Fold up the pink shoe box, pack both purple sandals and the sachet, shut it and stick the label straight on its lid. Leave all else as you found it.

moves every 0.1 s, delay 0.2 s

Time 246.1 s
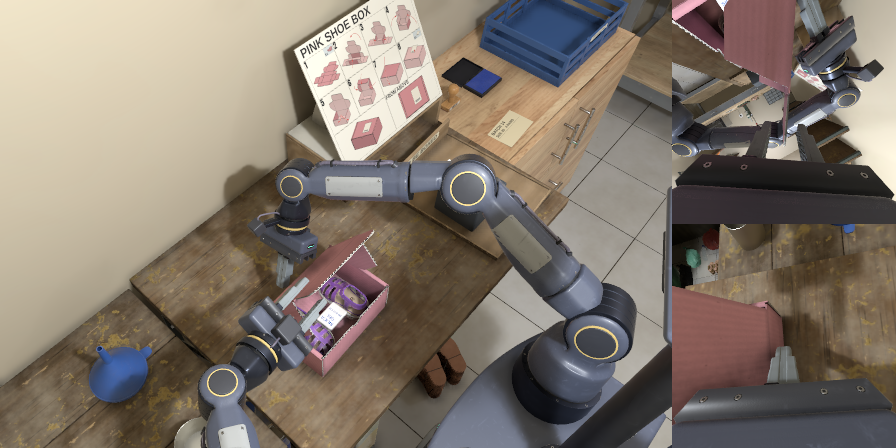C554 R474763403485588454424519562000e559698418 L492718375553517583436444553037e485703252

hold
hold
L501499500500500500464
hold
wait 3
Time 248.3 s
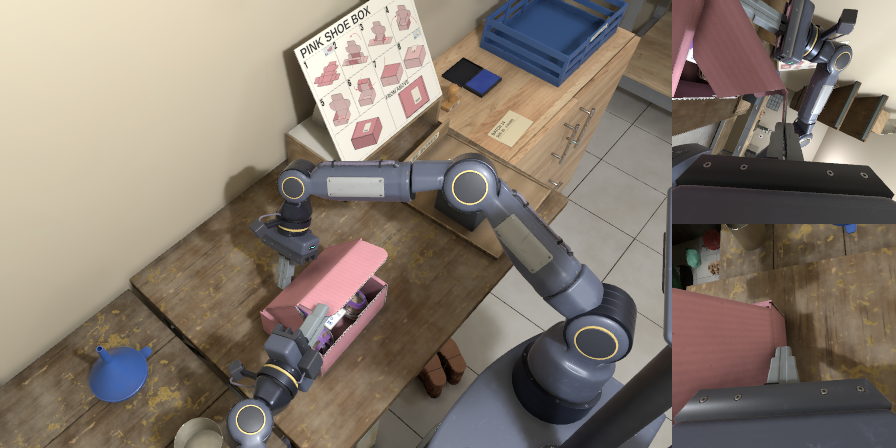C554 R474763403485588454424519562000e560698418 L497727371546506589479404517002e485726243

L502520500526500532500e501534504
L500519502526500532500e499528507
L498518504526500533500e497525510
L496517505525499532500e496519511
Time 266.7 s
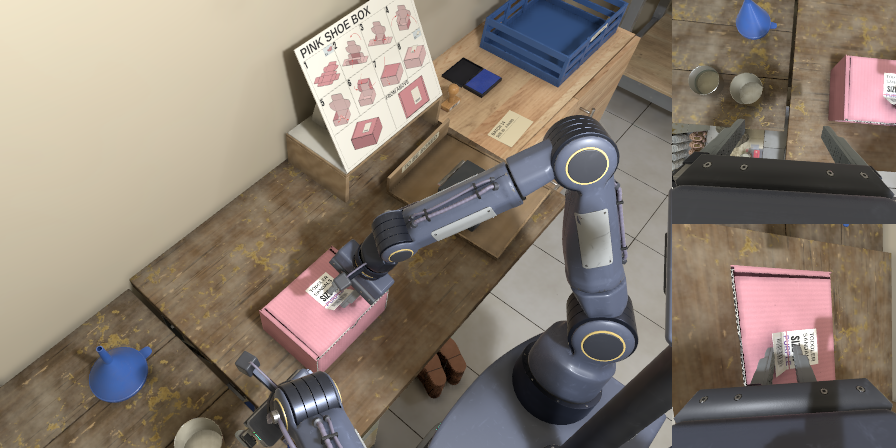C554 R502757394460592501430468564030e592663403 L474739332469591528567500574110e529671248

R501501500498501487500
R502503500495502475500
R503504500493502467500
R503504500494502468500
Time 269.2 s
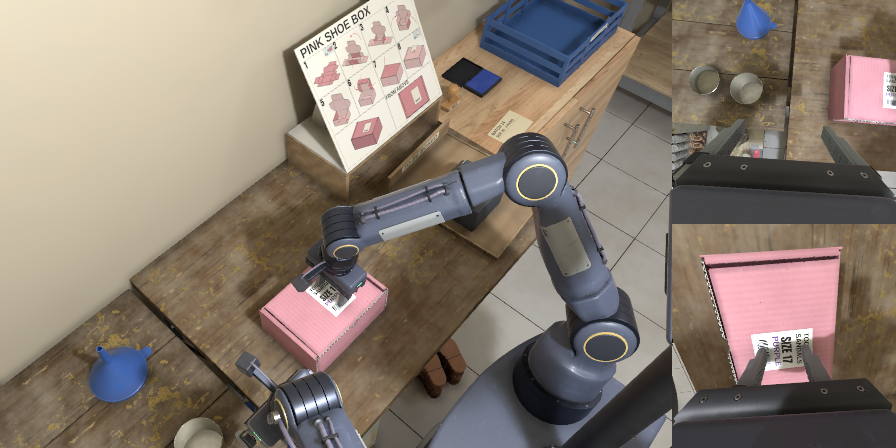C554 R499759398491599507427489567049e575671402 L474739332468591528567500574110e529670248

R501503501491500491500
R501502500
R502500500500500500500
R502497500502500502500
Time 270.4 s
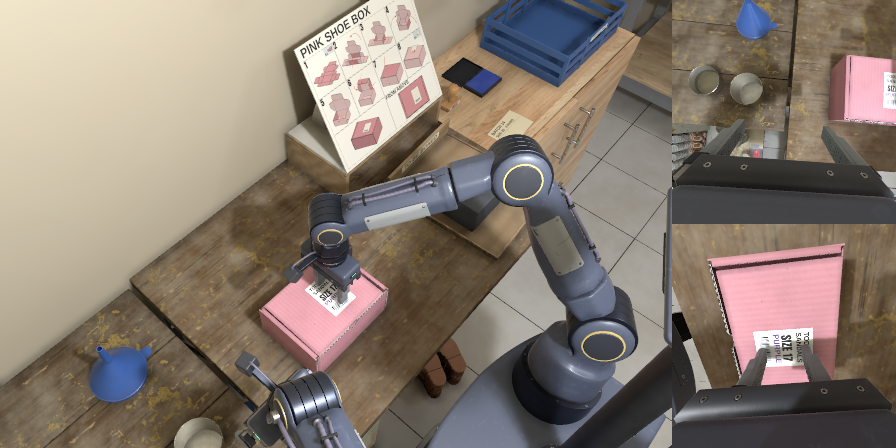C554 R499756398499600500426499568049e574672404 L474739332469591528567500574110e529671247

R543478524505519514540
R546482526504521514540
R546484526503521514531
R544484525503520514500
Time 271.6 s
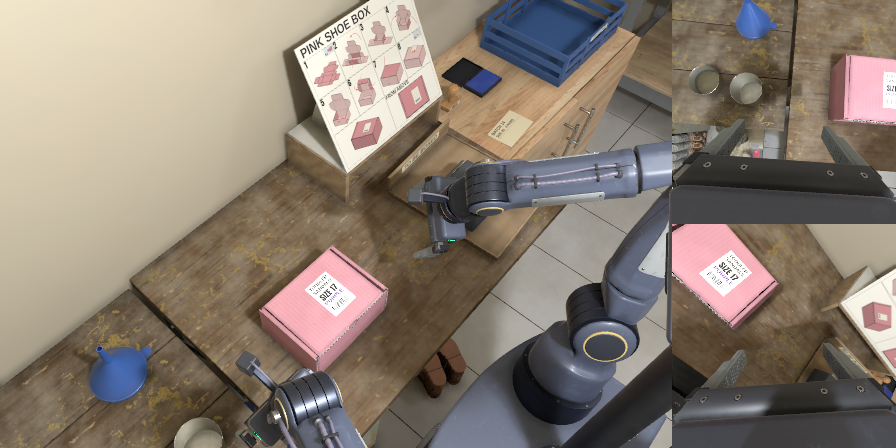C554 R539732420462587533492462592110e635657392 L474739332469591528567500574110e529671248

R501500500
hold
hold
hold
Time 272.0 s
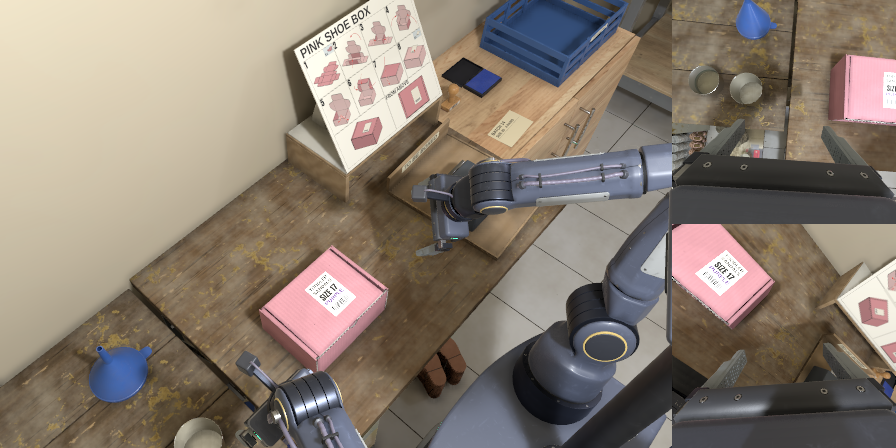C554 R540732421462586534495462592110e636657392 L474739332469591528567500574110e529671248

hold
R500500499
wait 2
R501499500
hold
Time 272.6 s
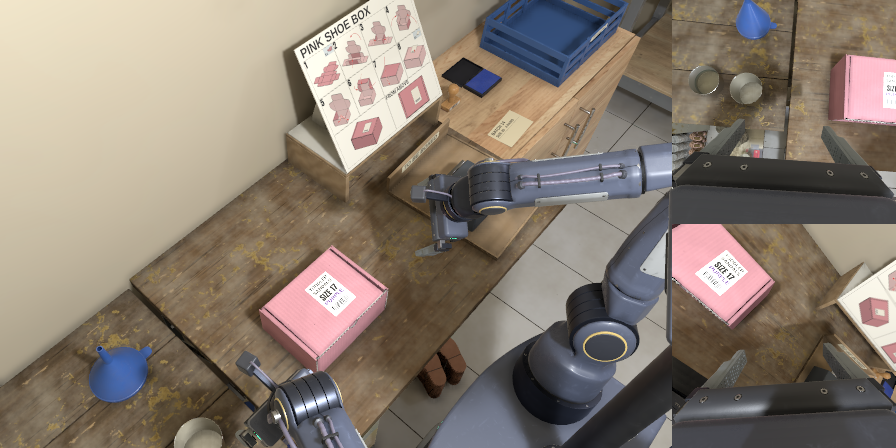C554 R540732421462586534494462592110e636657392 L474739332469591528567500574110e529671248

hold
hold
hold
hold
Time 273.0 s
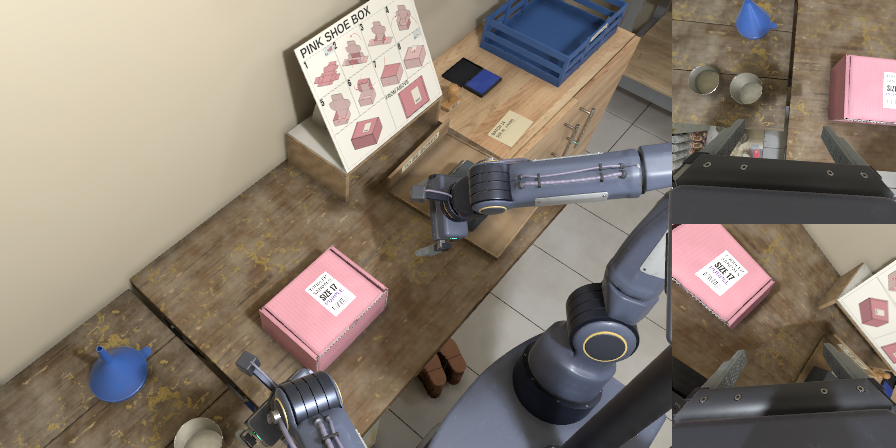C554 R540732421462586534494462592110e636657392 L474739332469591528567500574110e529671248

hold
hold
hold
hold
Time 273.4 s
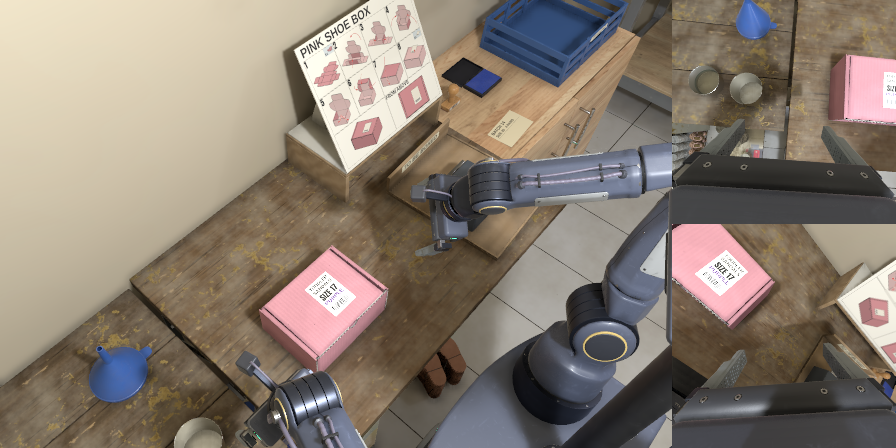C554 R540732421462586534494462592110e636657392 L474739332469591528567500574110e529671248

done
